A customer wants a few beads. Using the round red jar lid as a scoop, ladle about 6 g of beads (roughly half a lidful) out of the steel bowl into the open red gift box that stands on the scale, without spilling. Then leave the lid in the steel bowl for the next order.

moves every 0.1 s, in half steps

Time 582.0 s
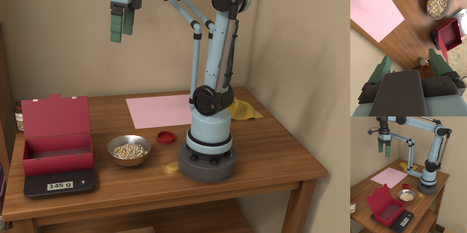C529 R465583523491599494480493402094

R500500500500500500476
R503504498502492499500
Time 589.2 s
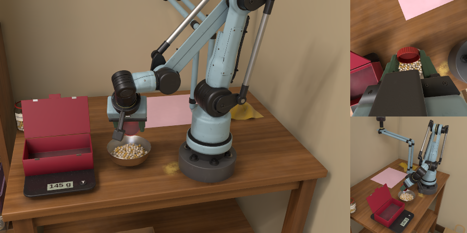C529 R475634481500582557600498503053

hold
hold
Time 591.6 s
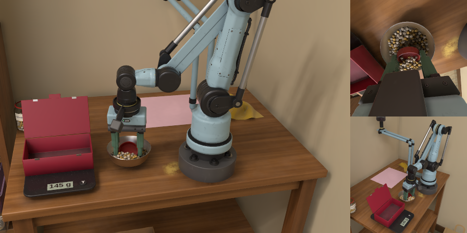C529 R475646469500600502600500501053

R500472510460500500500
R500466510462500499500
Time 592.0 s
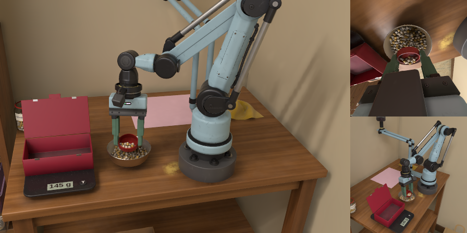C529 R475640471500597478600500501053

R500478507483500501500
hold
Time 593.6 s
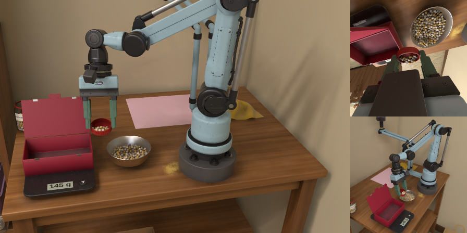C529 R455626467505596472599499515053

R389502474496478501500
R391512475496478501500
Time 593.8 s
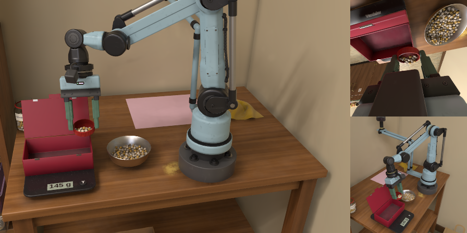C529 R445627465508595471597499523053

R397516478497480502500
R421512482498484501500
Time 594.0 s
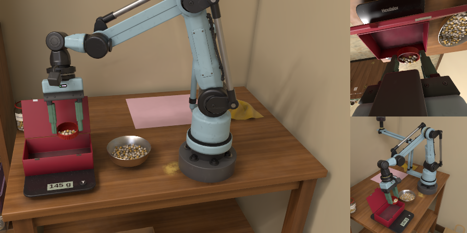C529 R435628463509595471596500529053

R445510487498490501500
R474504495
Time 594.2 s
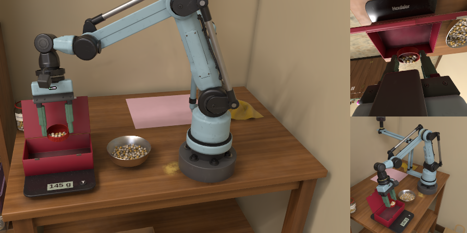C529 R431629462510595471595500532053

hold
hold
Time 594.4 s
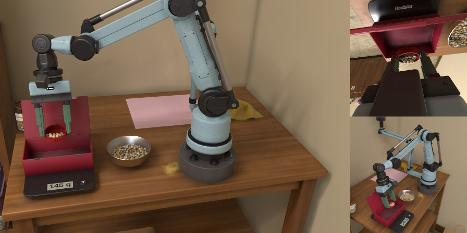C529 R430629461510595471595500532053

R500500500
hold
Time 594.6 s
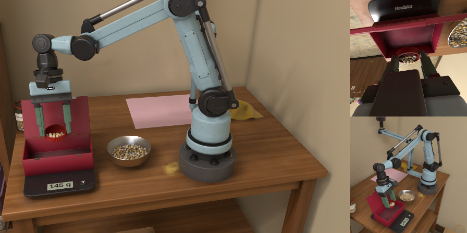C529 R430629462510595471595500532053

hold
R500500500507500502500
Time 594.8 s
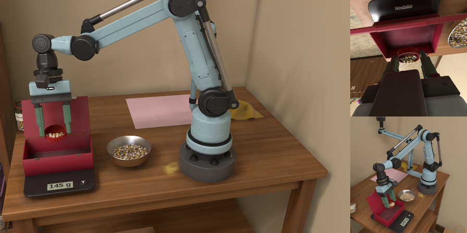C529 R430629461510595471595500532053

R500500500518500507500
R502502499534500512500
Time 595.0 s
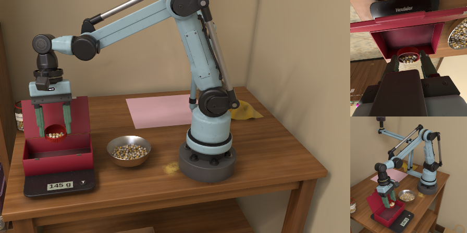C529 R430629461507597477595500532053

R500504500549500515500
R500506500560500519500
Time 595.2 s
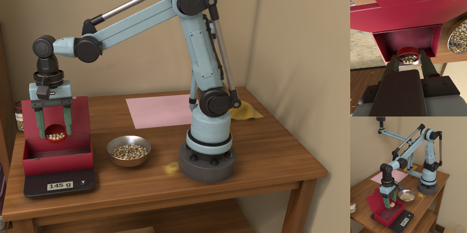C529 R430629461502600495595500532053

R500504500563500520500
R500504500563500523500
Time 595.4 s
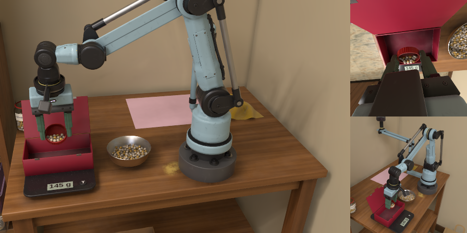C529 R430630461497599510595500532053

R498504501563500523500
R498502501563498523500
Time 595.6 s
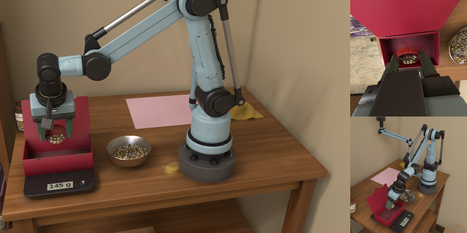C529 R430630462489595530595500532053

R498500501562500518500
R500500500560500519500
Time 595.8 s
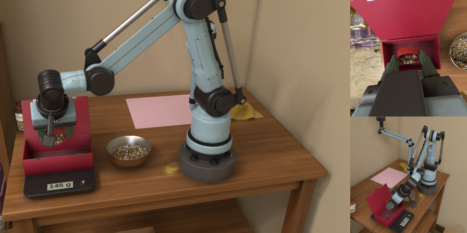C529 R430630462482583553595500532053

R500498500560500519500
R500494503557500519500
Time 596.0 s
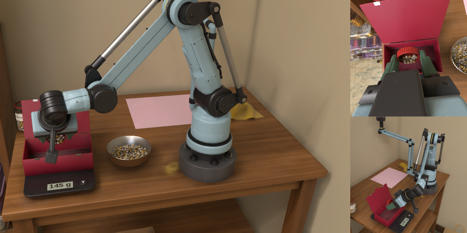C529 R430630462476569568594500533053

R500492503556502517500
R500490503555502519500
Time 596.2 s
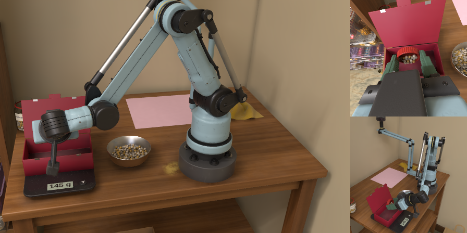C529 R430629462473555579595500532053

R498488501555500519500
R500484503553500517500
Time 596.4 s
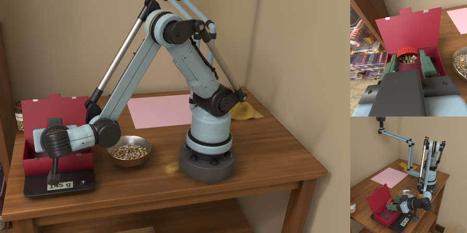C529 R430628462470538588595500532053

R500484503548500514500
R501488502537500512500
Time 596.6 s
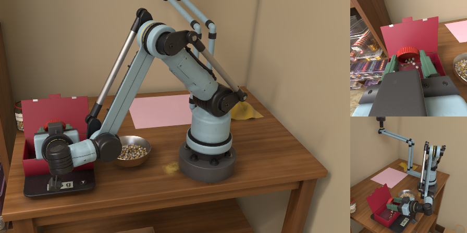C529 R430627462468522592595500532053

R500492500524500509500
hold
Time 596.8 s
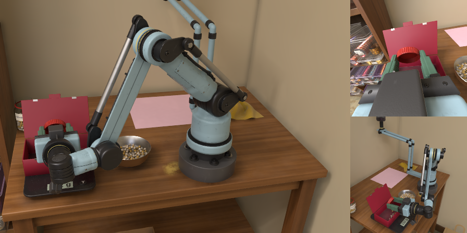C529 R430626462468515594595500532053

hold
hold
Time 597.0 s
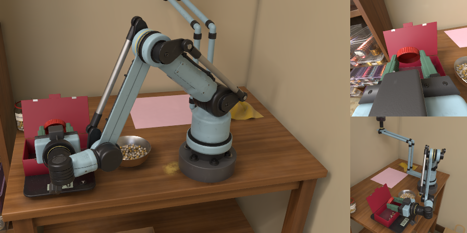C529 R430626462468514594595500532053

R500500500500500500500
hold
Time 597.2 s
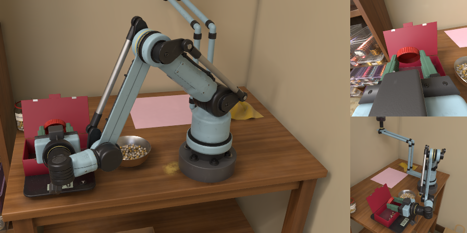C529 R430626462468514594595500532053

hold
hold
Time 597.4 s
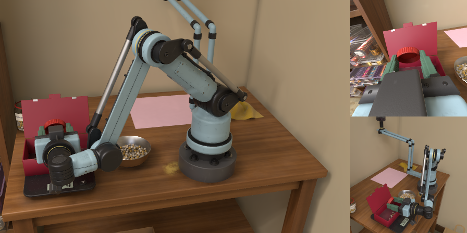C529 R430626462468514594595500532053

hold
R507502502492500496500
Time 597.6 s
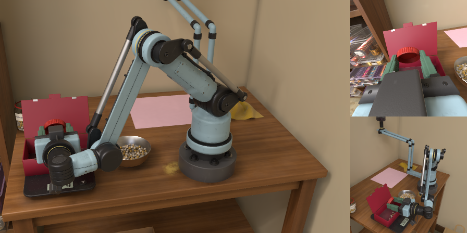C529 R430626462468514594595500532053

R516504505482500493500
R534508509463500488500
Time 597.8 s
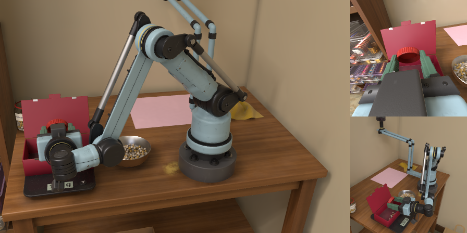C529 R431626463468519593595500532053

R550512512449500483500
R559512515439500479500
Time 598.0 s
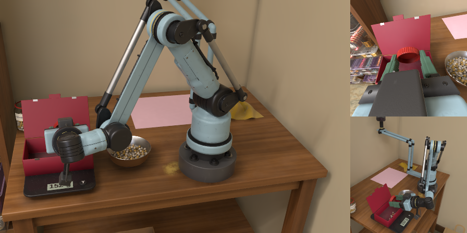C529 R437628464470540587595500532053

R565514516433500478500
R565514516432502477500
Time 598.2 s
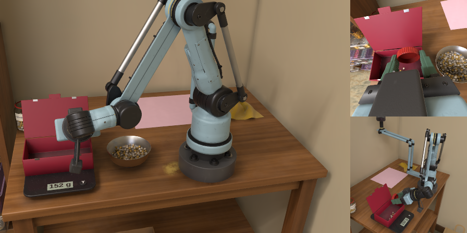C529 R443629466474560576595500532053

R567514515432502477500
R565512516432500477500
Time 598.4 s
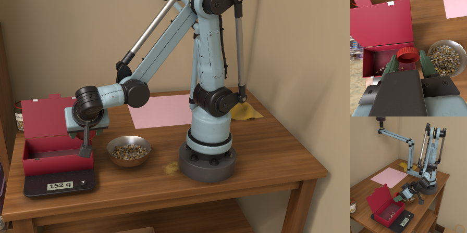C529 R449630467480577560595500532053

R567512515433500478500
R565514516433500478500
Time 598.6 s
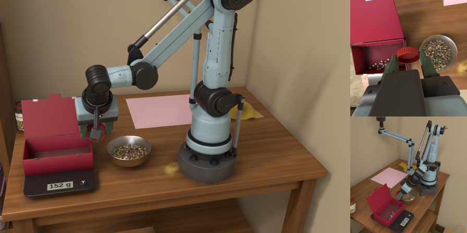C529 R455631469486590542595500532053

R566516517433500478500
R566518517433500478500
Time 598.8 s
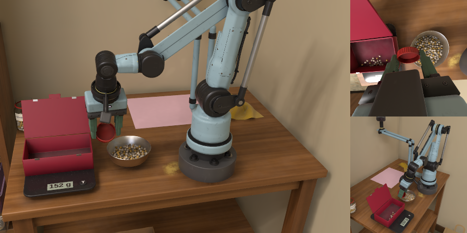C529 R461633471493598520595500532053

R565518516435500477500
R561524514435500477500
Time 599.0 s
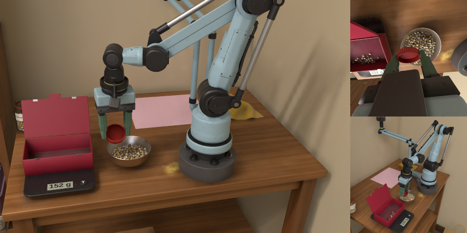C529 R468635472501600499595500532053

R553532513440500481500
R537542509455500484500
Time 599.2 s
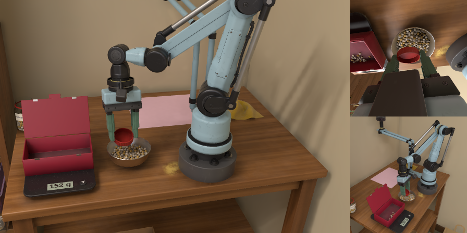C529 R472638473506598479595501532053

R522548506471500489500
R510546503484500492500
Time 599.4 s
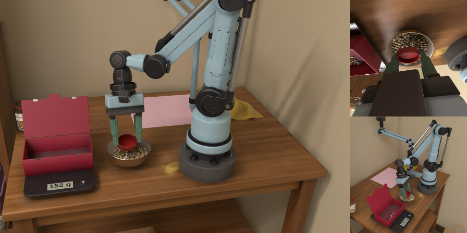C529 R474643474510595471595500532053

R504540502490500497500
R501530502
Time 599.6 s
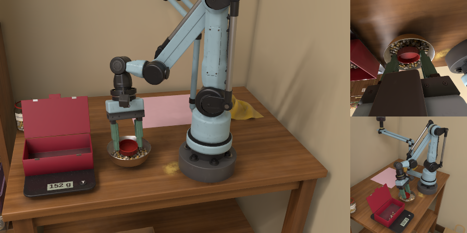C529 R474646474510594468595500532053

R500520500497500500500
R500510500499500498500
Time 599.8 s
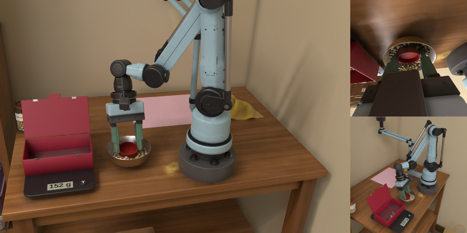C529 R474648474511594468595500532053

hold
hold
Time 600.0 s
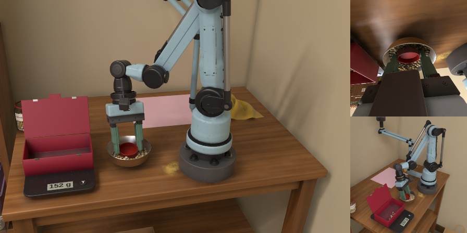C529 R474648474511594468595500532053

hold
hold
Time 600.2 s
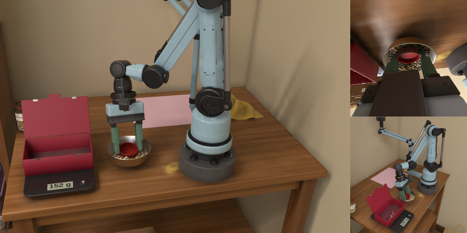C529 R474648474511594468595500532053

hold
hold
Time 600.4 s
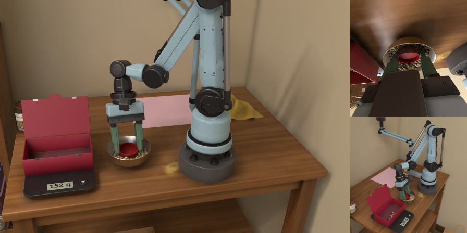C529 R474648474511594468595500532053

R500500500500500500515
hold
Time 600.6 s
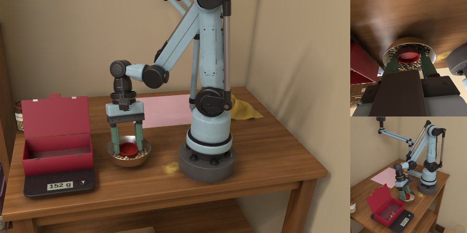C529 R474648474511594468595500532053

hold
hold
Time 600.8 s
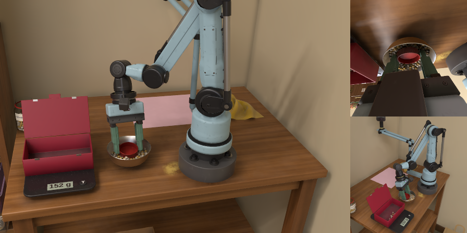C529 R474648474511594468595500532062

hold
hold
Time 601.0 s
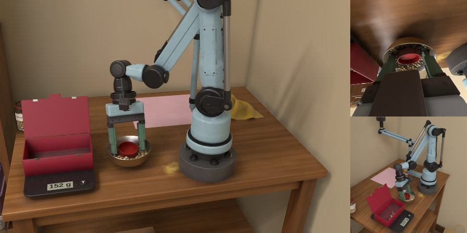C529 R474648474511594468595500532068

hold
R498494501
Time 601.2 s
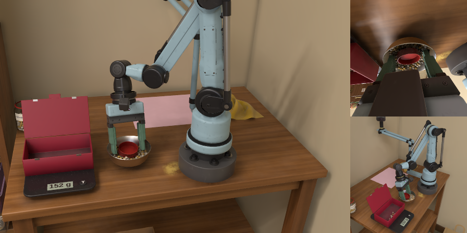C529 R474648474511594468595500532068

R500484503
R498464504
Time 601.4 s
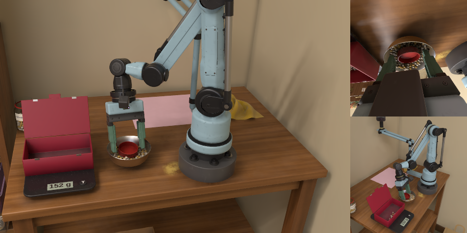C529 R474646474511594468595500532068

R498446507
R498428507
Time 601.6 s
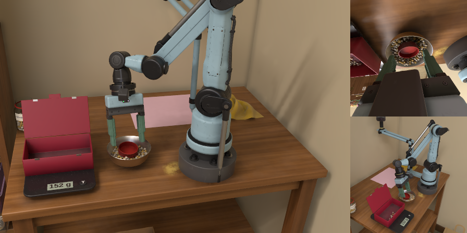C529 R474641475511594468595500532068

R498414507
R500402503
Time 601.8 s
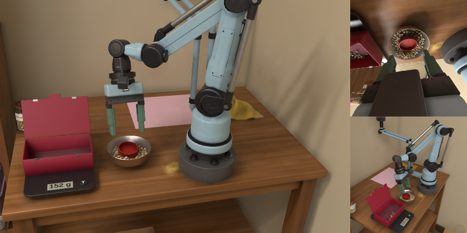C529 R474632475511594468595500532068

R501396502
R500412500
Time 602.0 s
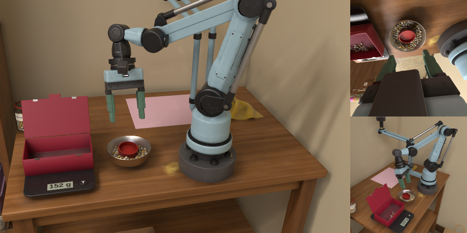C529 R474625475511594468595500532068

R500436500
R500466500
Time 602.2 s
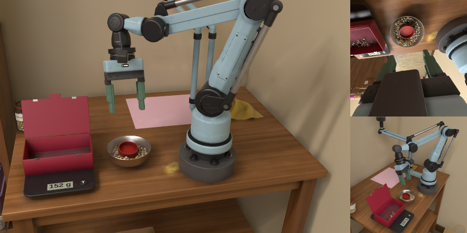C529 R474617476511594468595500532068

hold
R500498500
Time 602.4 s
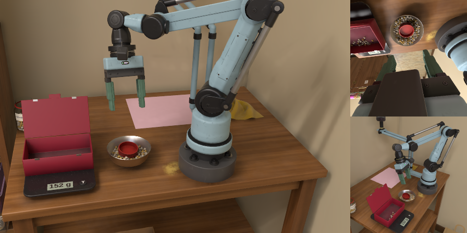C529 R474616476511594468595500532068

hold
hold
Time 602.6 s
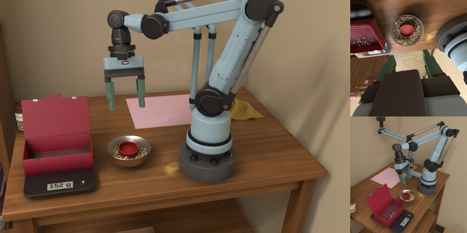C529 R474616476511594468595500532068

hold
hold
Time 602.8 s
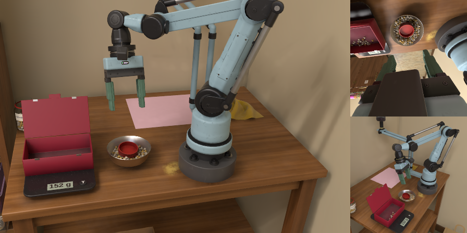C529 R474616475511594468595500532068

hold
hold
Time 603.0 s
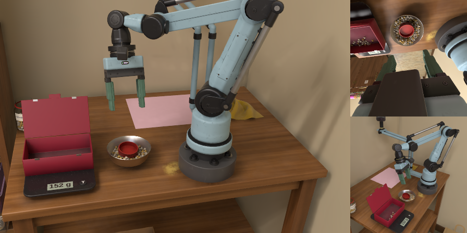C529 R474616475511594468595500532068

hold
hold
